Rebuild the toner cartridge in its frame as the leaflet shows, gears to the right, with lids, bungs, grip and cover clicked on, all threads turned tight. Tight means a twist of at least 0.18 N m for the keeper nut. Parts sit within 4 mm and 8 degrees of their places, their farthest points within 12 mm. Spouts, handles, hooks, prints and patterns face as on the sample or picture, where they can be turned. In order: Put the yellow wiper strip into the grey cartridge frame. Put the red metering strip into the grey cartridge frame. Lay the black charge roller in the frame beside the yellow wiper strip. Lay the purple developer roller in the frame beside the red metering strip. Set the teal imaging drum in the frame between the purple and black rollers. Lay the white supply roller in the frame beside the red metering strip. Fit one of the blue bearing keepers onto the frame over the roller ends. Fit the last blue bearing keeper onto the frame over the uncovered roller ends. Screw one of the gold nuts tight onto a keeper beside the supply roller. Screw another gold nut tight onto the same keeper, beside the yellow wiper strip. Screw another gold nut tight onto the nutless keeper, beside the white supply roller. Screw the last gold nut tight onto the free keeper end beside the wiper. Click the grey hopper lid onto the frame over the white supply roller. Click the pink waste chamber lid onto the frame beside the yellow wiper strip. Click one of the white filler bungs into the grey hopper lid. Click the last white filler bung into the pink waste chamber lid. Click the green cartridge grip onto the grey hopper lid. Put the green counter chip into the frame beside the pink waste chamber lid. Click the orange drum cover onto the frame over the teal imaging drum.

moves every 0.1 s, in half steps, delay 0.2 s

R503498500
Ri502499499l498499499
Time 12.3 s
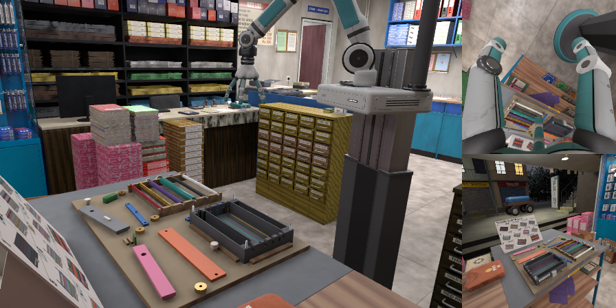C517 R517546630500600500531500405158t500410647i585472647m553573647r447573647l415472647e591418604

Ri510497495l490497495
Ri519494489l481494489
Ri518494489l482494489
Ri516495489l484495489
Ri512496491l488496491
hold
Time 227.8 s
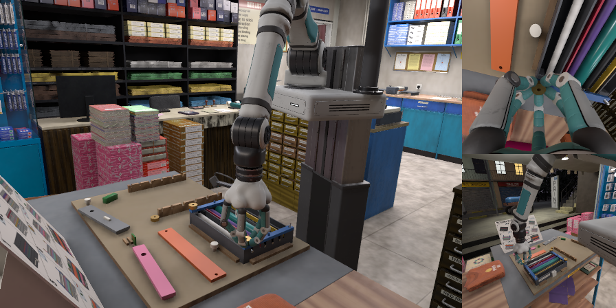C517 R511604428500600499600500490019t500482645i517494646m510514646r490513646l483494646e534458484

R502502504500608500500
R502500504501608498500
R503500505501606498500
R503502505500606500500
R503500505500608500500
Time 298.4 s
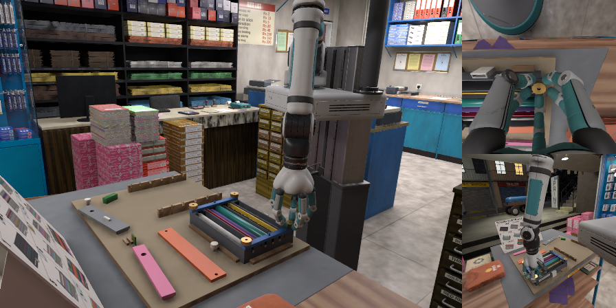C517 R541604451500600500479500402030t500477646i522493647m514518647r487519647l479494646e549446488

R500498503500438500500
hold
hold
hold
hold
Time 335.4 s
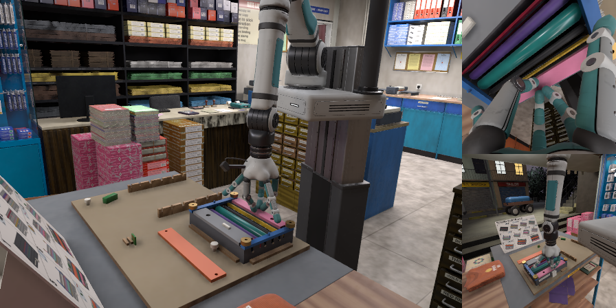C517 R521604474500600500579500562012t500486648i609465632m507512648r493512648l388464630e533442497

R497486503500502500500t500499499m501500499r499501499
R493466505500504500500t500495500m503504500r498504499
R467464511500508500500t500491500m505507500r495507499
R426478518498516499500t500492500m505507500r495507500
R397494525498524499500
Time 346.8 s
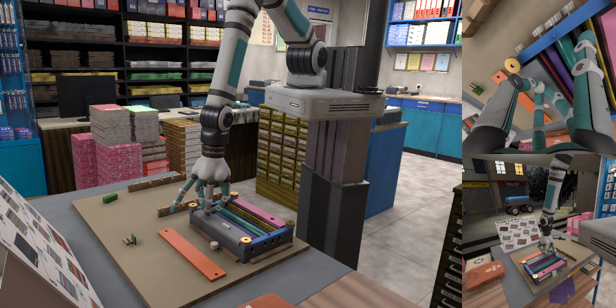C517 R486603466492599494563500422014t500485646i595469643m509513646r491512647l410471645e518447502

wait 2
Rt500506496i503499498m497496497r503495497
Rt500501500i501500500m499499500r501499500
Rt500499500m500501500r500501500
Rm500501500r500501500
Rt500499500m501501500r499501500
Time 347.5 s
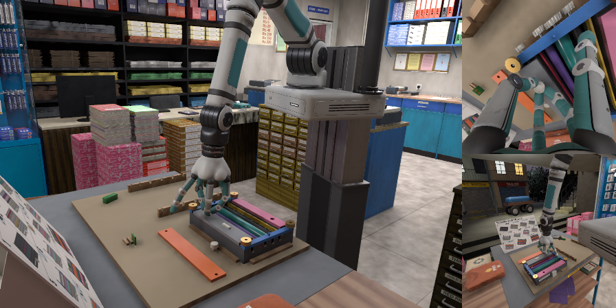C517 R486602466492599494563500422016t500484647i595470643m509513646r491513647l410471645e518447502

Ri499500500
Rt500496500i503499498m503503500r497504500l496499498
Rt500495500i502499499
Rt500497500i504498498m502502500r498503500l493498496
Ri510497493l487496492
R502494501503500497500i507498495l487496492
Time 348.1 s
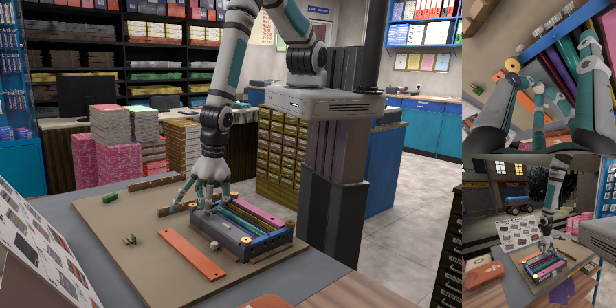C517 R485603466492599494563500422024t500480647i597469642m512516646r488516647l408470644e518447502

R503484503508500488500i511496491l488496491
R503478503512502484500l491497492
R502484501i507497494l496498496
R502494501503500497500i506498494l494498495
Ri504499496
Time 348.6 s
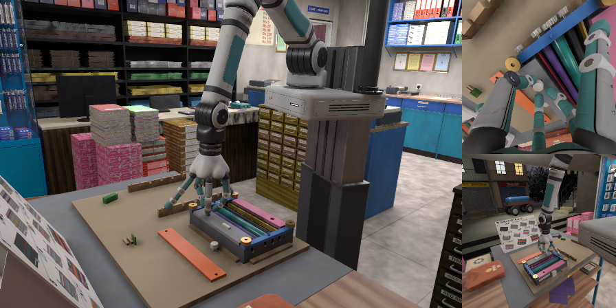C517 R486600466498600499562500422026t500479647i607465635m512516646r487517647l393466635e518447503

R500498503l495498495
hold
Ri501500499l497499497
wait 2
R500498503t500503500m498498501r502497500
Rt500505500m497497501r504495500l498499498
Rt500505500m497496500
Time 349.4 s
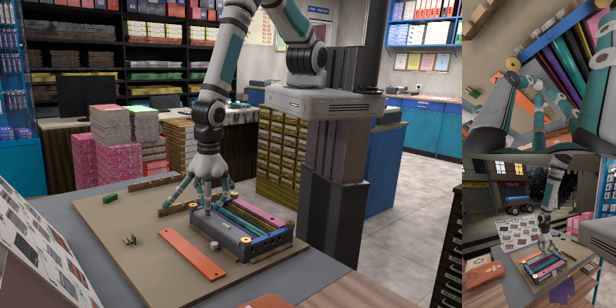C517 R486600466500600500562500422026t500479647i613464629m512516646r487517647l389464631e518447503

Rt500505500m496495499r504495499
Rt500503499m498498499r502498499
Rt500511494i498501503m494491495r506491495l501500500
Rt500502500i500499500m499498500r501498500l499500499
Rt500506497i499500501m497495497r503495497l499500499
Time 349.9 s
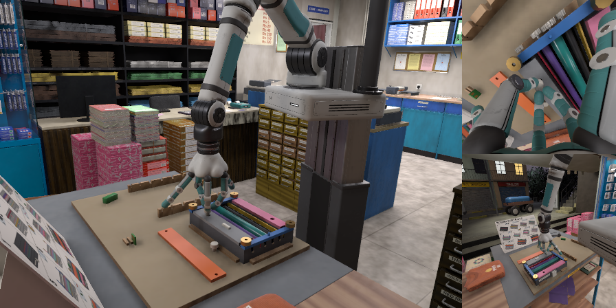C517 R486600466500600500562500422013t500486647i613464629m508512647r492512647l388463630e518447503

Rt500513491i495502504m491489491r509489491l500501500
Rt500497502i501500499m500502501r500501501l497499497
R502500501t500501500i496501503m497499499r503499499l500500499
R502504501t500496502i494502505m500503501r501502501l502500502
R502508504t500496503i503499498m500503502r500503502l496498496
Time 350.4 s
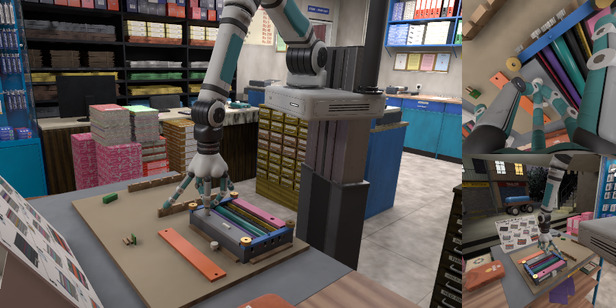C517 R486600466500600500562500422000t500495642i610464632m506505643r494505644l391465633e518447503

R503512505t500500501i504499497m498500500r502500500l495498495
R503516505t500509495i499500500m494493495r506493495l498499498
R505518504t500499500i502500498m499500500r500501500l497499497
R505522504t500497502i503499497
R506528505m500502502r500501501
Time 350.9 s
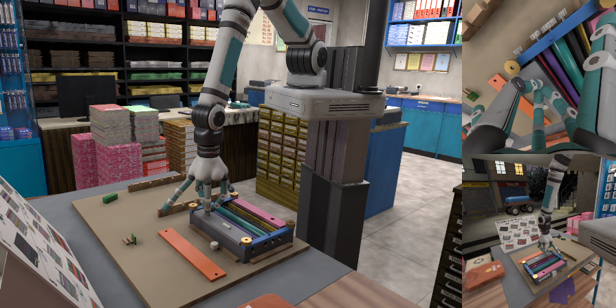C517 R486602466500600500562500422004t500491645i610464632m507508646r494508646l389464631e517449502

R506530505t500502499i504499496m499500499r501499499l499500500
Rt500505497i501500499m497497498r503496498l503501503
R505524507i499500501l505502505
R505514504i499500501l504502504
R503504503
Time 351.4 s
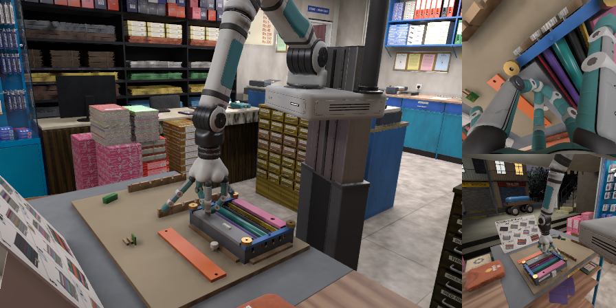C517 R486603466499600499562500421007t500488646i610464632m507509646r493509645l387463629e517450501

R502496501
R499492502
hold
hold
R503496503t500501499m497498498r503497498
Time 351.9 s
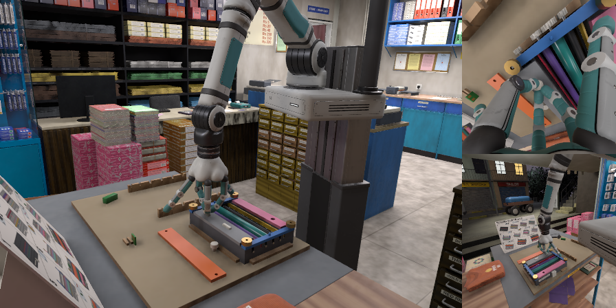C517 R486602466500600500562500422007t500488646i609465633m507508646r493508646l391465633e517449502

Rm496498498r502498499
R502500501m498499499r501499499
R500506503m500501500r500501500
R500508503r500501500
Rt500499500m501501500r500501500
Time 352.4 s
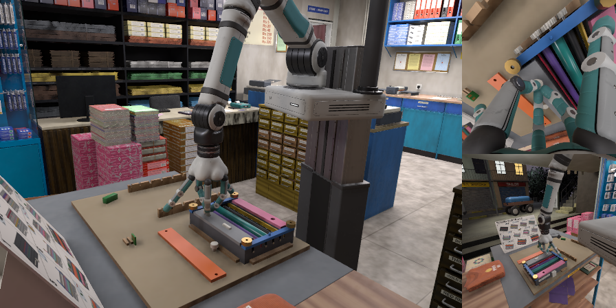C517 R486602466500600500562500422003t500491644i609465633m507507645r493507645l391465633e517449502

R503506503t500499500m501501500r499501500
R503506503t500498500m501501500r499501500
Rt500496500m503504500r497504500
Rt500490501i502499498m505509500r494509500l498499498
Rt500487503i503499497m506510501r493510501l497499497
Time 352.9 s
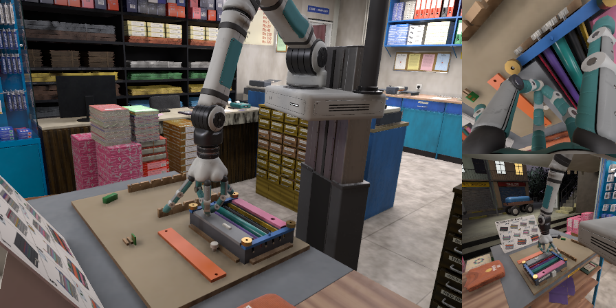C517 R486603466500600500562500422008t500489644i609465633m508509645r492509645l391465633e517449502

Rt500487503i503499497m503506501r496507501
Rt500490503i503499497r499502501l496499496
Rt500497501m500501501r500501501
Rt500505500m498498500r502498500
Rm497497500r503496500
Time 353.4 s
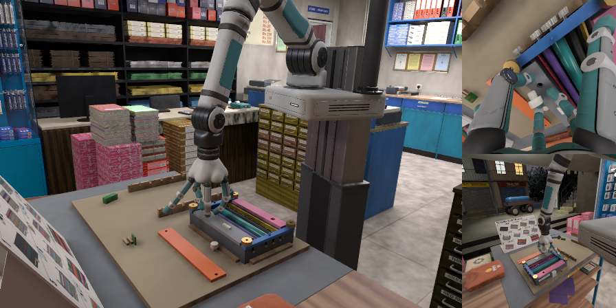C517 R486603466500600500562500422032t500474647i609464633m514518646r486518646l391465633e517450502

Rt500506500m497496500
Rt500505500m497496500r503496500
Rt500505500m497496500r503496500
Rt500506500m497496500r503496500
Rt500506500m497496500r500499500
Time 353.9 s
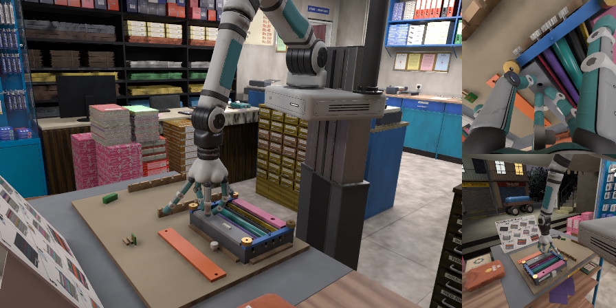C517 R486603466500600500562500422022t500480647i609464632m511515647r489515647l390465632e517450502

Rt500506500m497496500r499501500
Rt500500499m497495499
Rm497495500
Rm497495500
Ri503499497m496495503
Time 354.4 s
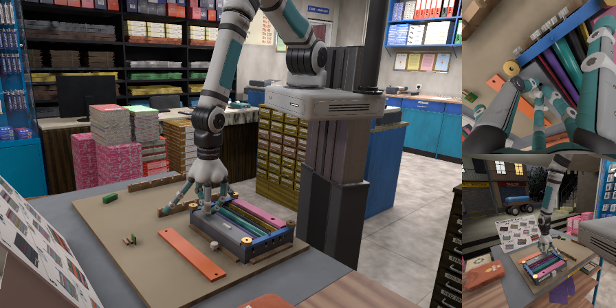C517 R486603466500600500562500422013t500486647i609464632m507509647r490515647l390465632e517450502

Rt500504498m497497499r502497498l497499497
Rt500509496i501500499m496495494r505493496l499499499
Rt500503500i503499497m498498499r502497500l497498497
hold
Rt500499500i503499497m499498500r501499499l498499498
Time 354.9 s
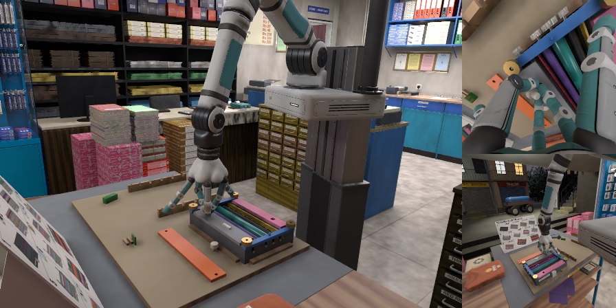C517 R486603466500600500562500422004t500488645i609464632m502502647r491512646l391465632e517450502

Rt500505498i499500500m496494498r503495497l503501502
Rt500505497i496501503m496495497l506502506
Ri495502504r503496498
Rt500500501i507498493m500501501r500501501l496499496
Rt500503501
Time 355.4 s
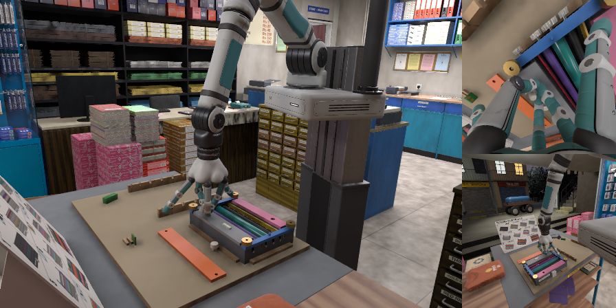C517 R486603466500600500562500422002t500489646i606466636m502501648r492511646l391464633e517450502

hold
Rt500505500
Rt500506499
R500502503t500506497m496495497r504495497l500500501
Rt500516489i502499498m489485490r510486491l502501502
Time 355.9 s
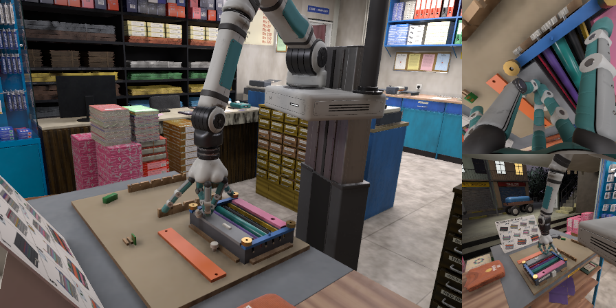C517 R486603466500600500562500422004t500490647i608465634m503504649r491512647l388463629e517450502

Rt500526480i499500501m483476481r515479483l505502505
Rt500529476i496501503m480472476r517477480l506502505
Rt500525479i494502505m481475478r515483484l506502505
Rt500519485i493502505m485480484r512489490l506502505
Rt500512490i494502504m489486489r509494494l506502505
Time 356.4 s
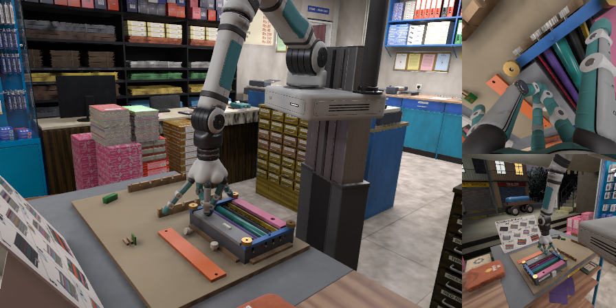C517 R486604466500600500562500422000t500495645i606465635m503503649r492504644l391465633e516450501

Rt500506495i494502504m493491494r505499498l506502504
Rt500499499i493502504m497497498r502503501l506502504
Rt500498499i495502503m498499498r501504501l506502504
R502496501t500494501i513496490m500502500r500505502l490497492
R503488503t500498501i518494486r502502502l486495489
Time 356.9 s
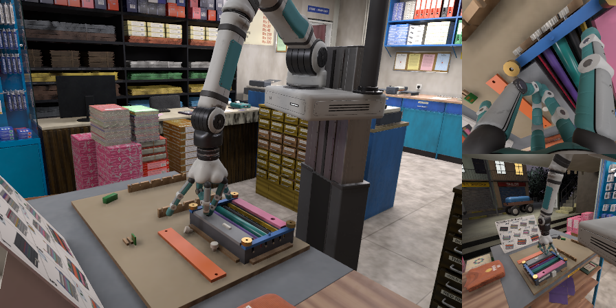C517 R486604466500600500562500422000t500493645i597468642m503504650r492504644l400468639e516450501

R502478504m499501500
R500474503r503499501
R500476503t500502501r504497501
R502484501r505496502l499500499
R502492501t500503500r505495501
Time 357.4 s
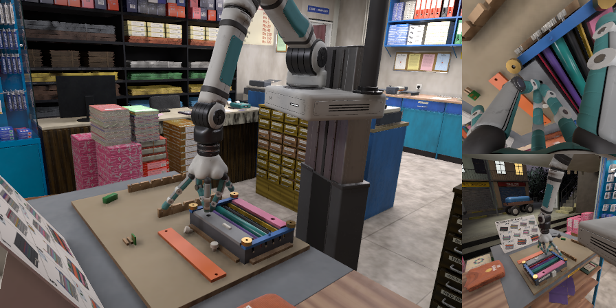C517 R486600466500600500562500422004t500490646i611464630m505506650r492508647l388463630e518448503

Rt500504500
Rt500509494i498501502m491491494r510489492l502501502
Rt500514490i496502504m486485488r514484487l505502504
Rt500512492i492503507m491493494r507494494l509504508
Rt500518491i464514522m498503500r503499498l536515522
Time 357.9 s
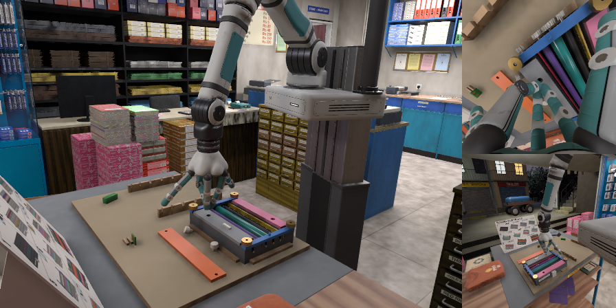C517 R486598466500600500562500422000t500494646i612463629m505505650r493504650l388463629e518446503

Rt500525488i438523525m502509503r498507502l561525524
Rt500524488i430527518m506513504r493513505l568528518
Rt500520488i450519507r494512504
Rm506507502r497509503
Rt500504497r499506501l511504499
